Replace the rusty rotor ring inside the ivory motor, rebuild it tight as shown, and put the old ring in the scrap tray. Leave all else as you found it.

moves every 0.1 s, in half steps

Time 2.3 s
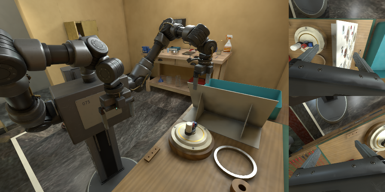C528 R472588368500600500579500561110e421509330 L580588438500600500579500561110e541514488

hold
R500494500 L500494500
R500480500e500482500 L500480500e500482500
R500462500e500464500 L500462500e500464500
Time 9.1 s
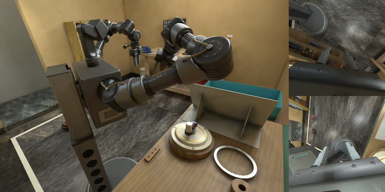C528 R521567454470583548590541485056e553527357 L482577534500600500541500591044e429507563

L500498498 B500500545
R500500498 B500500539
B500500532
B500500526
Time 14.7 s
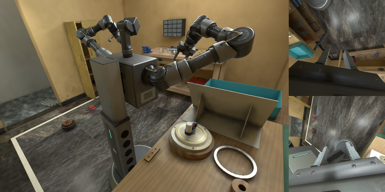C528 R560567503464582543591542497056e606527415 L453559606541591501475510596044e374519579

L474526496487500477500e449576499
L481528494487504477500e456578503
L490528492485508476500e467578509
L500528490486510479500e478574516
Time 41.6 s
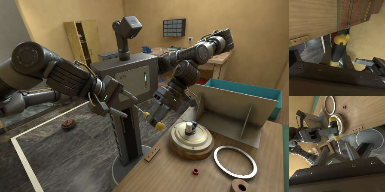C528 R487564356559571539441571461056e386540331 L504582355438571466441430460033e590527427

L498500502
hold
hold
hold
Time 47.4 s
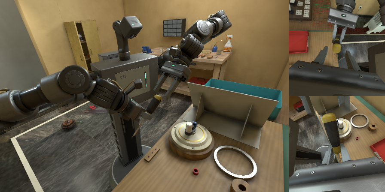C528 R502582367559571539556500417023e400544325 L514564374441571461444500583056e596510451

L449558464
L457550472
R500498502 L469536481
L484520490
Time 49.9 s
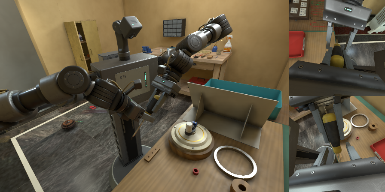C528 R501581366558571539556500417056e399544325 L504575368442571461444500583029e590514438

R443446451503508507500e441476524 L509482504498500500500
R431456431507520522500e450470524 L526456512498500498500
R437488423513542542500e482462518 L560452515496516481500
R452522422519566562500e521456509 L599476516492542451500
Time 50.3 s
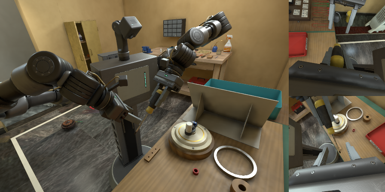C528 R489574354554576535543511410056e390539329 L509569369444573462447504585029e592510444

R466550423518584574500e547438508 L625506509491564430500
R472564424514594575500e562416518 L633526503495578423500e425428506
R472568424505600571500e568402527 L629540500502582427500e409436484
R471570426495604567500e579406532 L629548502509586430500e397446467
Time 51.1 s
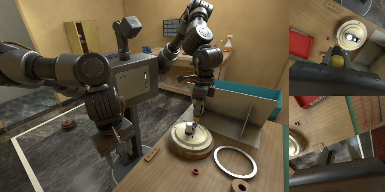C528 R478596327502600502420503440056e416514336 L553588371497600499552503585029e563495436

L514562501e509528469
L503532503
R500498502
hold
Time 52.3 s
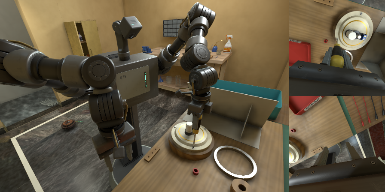C528 R477597326500600500417500444056e417514336 L552602370501600500565500576029e564501428

hold
hold
hold
hold
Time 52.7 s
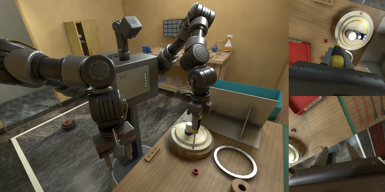C528 R477597326500600500417500444056e417514336 L552602370501600499565500576029e564501428

L502510500500450500500e528522492
L502508500500402500500e543532491
L504508501500372502500e544534494
L504508501499370504500e536530496
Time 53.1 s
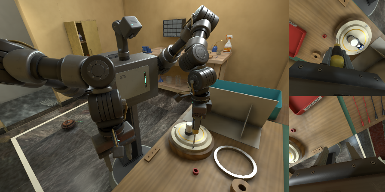C528 R477597326500600500417500444056e417514336 L552602370502600500519500598029e569505427

L502508500498368502500e533528497
L502508502498368502500e530526494
L502508500498368502500e530526494
L502508500498368502500e528526496
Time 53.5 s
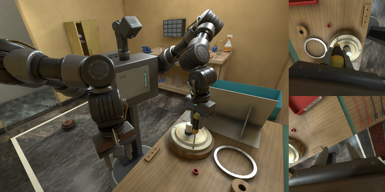C528 R477597326500600500417500444056e417514336 L553602370501600500435501576029e574509426

L500508500498370502500e526528495
L500508500498368502500e526528495
L500508500498366502500e524528495
L500508498498366502500e517520496
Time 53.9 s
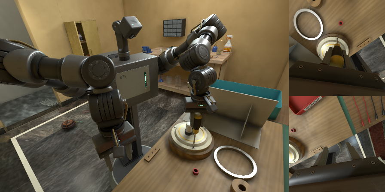C528 R477597326500600500417500444056e417514336 L553602371501600501400501499029e577514425

L500508498498368502500e515520495
L500508498498370500500e517522496
L500508498498368500500e515520495
L500508498498368500500e509512498
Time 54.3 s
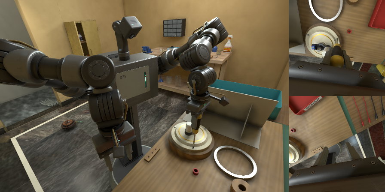C528 R477597326500600500417500444056e417514336 L552602371500600501438501422029e579517424

L500508498498368500500e502502500
L500508498498368500500e502506498
L501508496498366500500e500502498
L503508497498368500500e503506497
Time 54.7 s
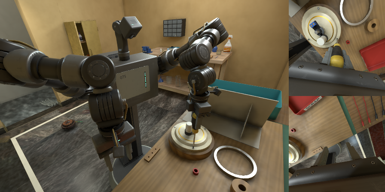C528 R477597326500600500417500444056e417514336 L552602371500600500521500402029e580517424

L503508497498368500500e500502498
L502508498498368500500e502506498
L502508498500368500500e500504498
L504508499500376500500e500502498
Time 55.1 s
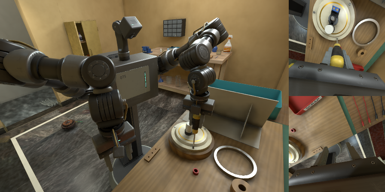C528 R477597326500600500417500444056e417514336 L552602370501600500589499455029e579517424

L504508499500418500500e500502498
L502508498500462500500e500504498
hold
hold
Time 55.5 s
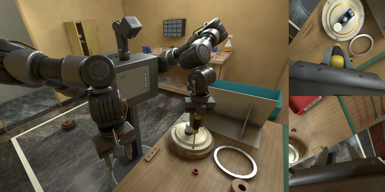C528 R477597326500600500417500444056e417514336 L552602370501600500599499490029e579517424

hold
L502498500
L502490500500508500500
L502488500500550500500
L500490502500596500500e486476507
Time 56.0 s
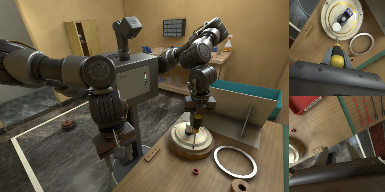C528 R478597326500600500417500444056e417514336 L552600370500600500598500478029e579516425

L497496503500624500500e482474508
L500498502500630498500
L502500502500632498500
L502498502502632500500e482474508
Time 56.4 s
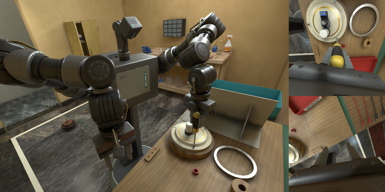C528 R477597326500600500417500444056e417514336 L552600370501600500547499412029e575511426

L502500502502632500500
L502498502500630500500
L500500502500632500500e480478508
L502498500500632500500
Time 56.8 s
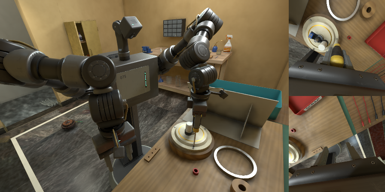C528 R477597326500600500417500444056e417514336 L552600371500600500460500408029e572506428

L502500500500632500500e487488503
L502498500500632500500
L502500500500632500500e500500500
L502498500500632500500
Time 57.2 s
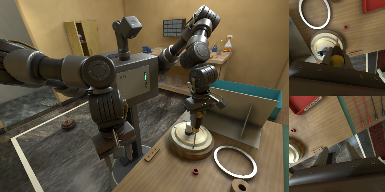C528 R477597326500600500417500444056e417514336 L553600371501600500403501474029e569504428

L500500498500630500500e502504498
L500500498500632500500e502504498
L500500498500632500500e500502498
L500498498502632500500e500502498
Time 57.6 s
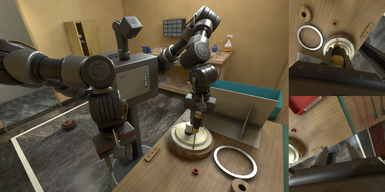C528 R477597326500600500417500444056e417514336 L553600370500600500419501559029e570505428

L500498500502632500500e498500498
L498500500500632500500e500502498
L500500498500632500500e500500498
L498502500500624500500e500504498
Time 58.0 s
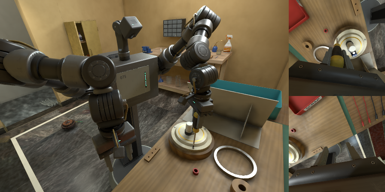C528 R477597326500600500417500444056e417514336 L553600370500600500496500600029e570505428

L498510500500582500500
L500518500500532500500
L502514500500482500500
L500510500500448500500
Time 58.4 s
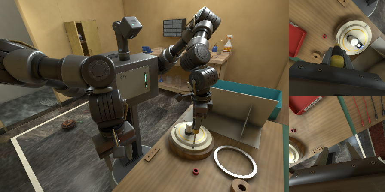C528 R477597326500600500417500444056e417514336 L553602370501600500526500596029e570506427

L500508500500414500500
L502508500500390502500
L502508500498376502500
L502508502498372502500
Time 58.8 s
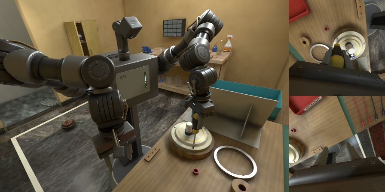C528 R477597326500600500417500444056e417514336 L553602370501600500461500592029e573509426

L500508502498372502500
L500508500498372502500
L500508500498372502500e522524495
L500508500498370502500e515516497
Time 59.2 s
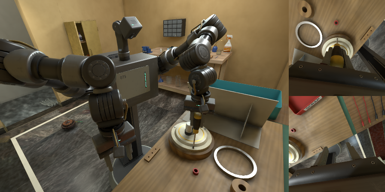C528 R477597326500600500417500444056e417514336 L553602371501600500405501531029e577514425

L500508500498372502500e513516497
L500508500498372502500e515520495
L500508498498372500500e515522495
L500508498498372500500e507510497
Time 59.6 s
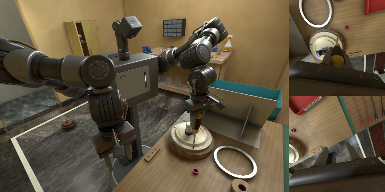C528 R477597326500600500417500444056e417514336 L552602371501600500414501449029e579516425

L500508498498372500500e507508497
L500508498498370500500e500500500
L500508498498372500500e502504498
L501508496498372500500e500504498
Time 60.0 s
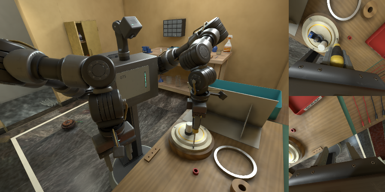C528 R477597326500600500417500444056e417514336 L552602371500600500483500402029e579516425

L501508496498370500500e501504496
L501508496498370500500e501504496
L501508496498372500500e500502498
L503508497500372500500e503508497
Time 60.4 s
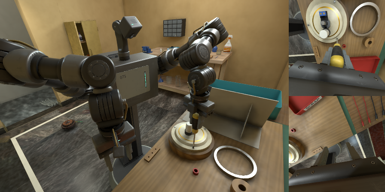C528 R477597326500600500417500444056e417514336 L552601370501600500563500422029e579516424

L503508497500370500500e500502500
L502508498500380500500e502504498
L502498498500420500500e502500502
L502490500500472500500
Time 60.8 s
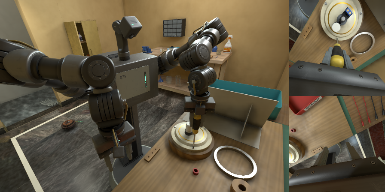C528 R477597326500600500417500444056e417514336 L552601370501600500599499486029e579517424

L502488500500540500500
L500490502500594500500
L497496503500624500500
L499498504500632500500
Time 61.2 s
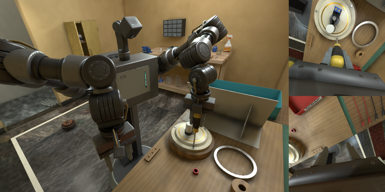C528 R477597326500600500417500444056e417514336 L552600370500600500581500441029e578514425

L502500502500632500500
L502500500500630500500
L500498500500632500500e480474508
L500498502500632500500
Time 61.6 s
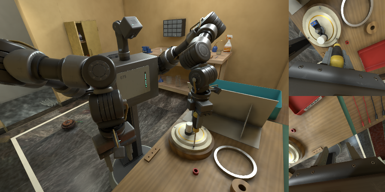C528 R478597326500600500417500444056e417514336 L552600370500600500504500400029e575510427

L502498502500632498500
L502500502500632500500e478476507
L504500501500632500500
L504500501500630500500e487486505
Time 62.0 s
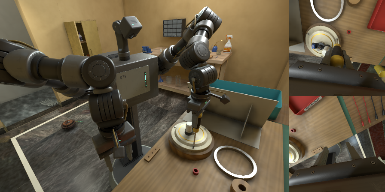C528 R477597326500600500417500444056e417514336 L552600371500600500424500435029e571505428

L502498500500630500500
L500500500500632500500e500502500
L500498498500632500500
L500500498500632500500e505504497
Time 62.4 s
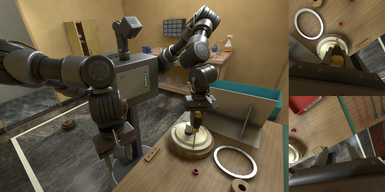C528 R477597326500600500417500444056e417514336 L553600370500600500402500518029e570505428

L502498498500632500500e503502497
L500500498500632500500e503504497
L500500498502632500500e496500499
L498500500502632500500e494498499
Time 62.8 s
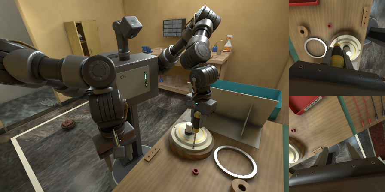C528 R477597326500600500417500444056e417514336 L553600370500600500453500588029e570505428

L498498500500632500500e498500498
L498500500500624500500
L500510500500584500500
L500518500500532500500
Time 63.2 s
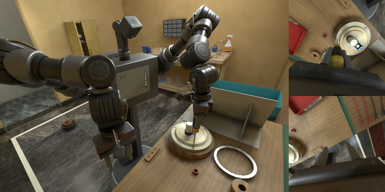C528 R477597326500600500417500444056e417514336 L553601370500600500529500596029e569504428

L500516500500482500500
L500510500500456500500
L500510500500460500500
hold
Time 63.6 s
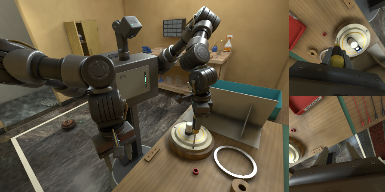C528 R477597326500600500417500444056e417514336 L553601370501600500512500599029e570506427

hold
hold
L502508500500452502500
L502508500500404502500
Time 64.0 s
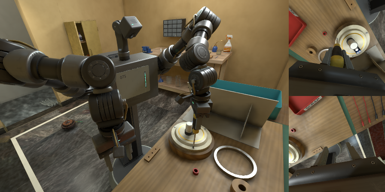C528 R477597326500600500417500444056e417514336 L553601370501600500501500600029e570506427

L502508502500376502500
L502508502498372502500
L502508502498372502500
L500508500498372502500
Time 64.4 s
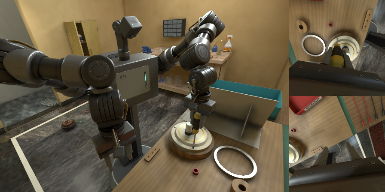C528 R477597326500600500417500444056e417514336 L553601371501600500426501568029e575511426

L500508500500372502500
L500508500500372502500
L500508500498372502500e519524496
L498508500498372500500
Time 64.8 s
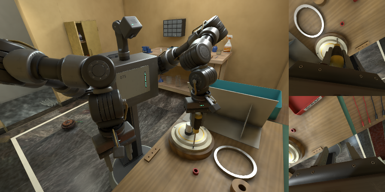C528 R477597326500600500417500444056e417514336 L553601371501600501401501489029e579515425

L498508500498372500500e509512498
L498508498498370500500e507510497
L500508498498370502500e504504499
L500508498498372502500e502504498
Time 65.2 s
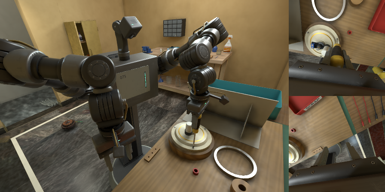C528 R477597326500600500417500444056e417514336 L552601371501600500444501417029e579516424

L500508498498372500500e504506499
L501508496498372500500e500504498
L501508496498372500500e503508497
L501508496498372500500e498500498
